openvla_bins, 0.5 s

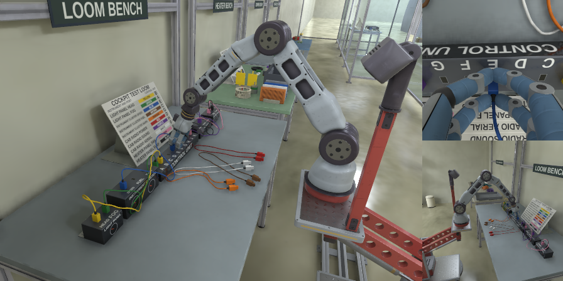R -157 16 1312, -37 78 51, -33 40 -85, 0, tips 18 -4 146, 18 6 146, -18 9 147, -18 -8 146. Base. Camera 679, 4 -90 -44

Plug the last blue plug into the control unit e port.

129 138 132 128 128 128 0 128 128 128 128 128 128 128 128 128 128 128 128 128 128 128
